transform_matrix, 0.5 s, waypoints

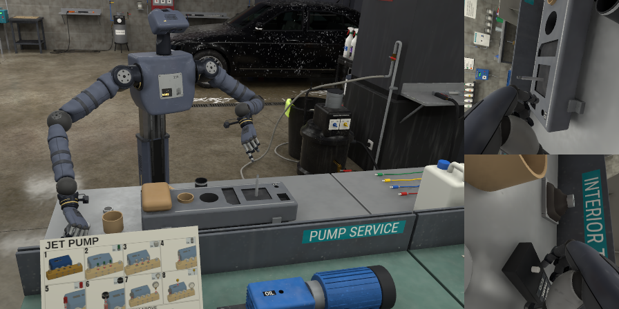R 539 -614 23, 30 -52 -80, 87 49 0, 39, tips 15 9 125, 15 84 126, 6 43 74, -10 40 66, -21 39 60. L 509 223 191, 43 35 -83, -64 77 0, 72, tips 15 12 123, 15 -106 124, 6 -44 75, -10 -40 66, -21 -39 60. Base. Camera 1794 -837 914, -74 54 -40, 57 82 4
right matrix: -0.389 0.873 0.295 0.539 0.698 0.488 -0.525 -0.614 -0.602 0.002 -0.799 0.023; gripper: 0.039; thumb: 0.015 0.009 0.125; index: 0.015 0.084 0.126; middle: 0.006 0.043 0.074; ring: -0.010 0.040 0.066; little: -0.021 0.039 0.060
left matrix: -0.641 -0.639 0.426 0.509 -0.533 0.770 0.352 0.223 -0.553 -0.002 -0.833 0.191; gripper: 0.072; thumb: 0.015 0.012 0.123; index: 0.015 -0.106 0.124; middle: 0.006 -0.044 0.075; ring: -0.010 -0.040 0.066; little: -0.021 -0.039 0.060
base: 0.000 0.000 0.000

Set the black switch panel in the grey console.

right matrix: -0.402 0.866 0.297 0.539 0.692 0.500 -0.520 -0.614 -0.599 -0.003 -0.801 0.023; gripper: 0.015; thumb: 0.016 0.022 0.124; index: 0.016 0.068 0.125; middle: 0.006 0.043 0.073; ring: -0.010 0.040 0.065; little: -0.021 0.039 0.059
left matrix: -0.641 -0.639 0.426 0.510 -0.533 0.769 0.352 0.224 -0.552 -0.002 -0.834 0.190; index: 0.016 -0.106 0.124; middle: 0.006 -0.043 0.075; little: -0.021 -0.040 0.061
